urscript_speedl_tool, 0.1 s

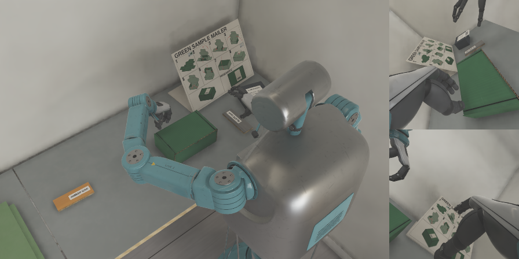R 186 1167 1160, -46 66 59, -41 -75 52, 96, tips 15 -12 123, 21 105 125, 4 107 125. L -118 1206 1081, 0 100 0, -53 0 -85, 30, tips 15 -25 124, 21 -69 125, 4 -69 126. Base. Camera 2181, 1 75 66, 100 -1 0

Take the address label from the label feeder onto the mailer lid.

speedl(in_tool([-0.181, -0.045, 0.009, 0.07, -0.22, 0.27]), a=5) # right
rq_move(0) # right
set_thumb([0.000, 0.000, 0.000]) # right
set_index([0.000, 0.000, 0.000]) # right
set_middle([0.000, 0.000, 0.000]) # right
speedl(in_tool([0.000, 0.000, 0.000, 0.00, 0.00, 0.00]), a=5) # left
rq_move(176) # left
set_thumb([0.000, 0.000, 0.000]) # left
set_index([0.000, 0.000, 0.000]) # left
set_middle([0.000, 0.000, 0.000]) # left
set_base([0.000, 0.000, 0.00])
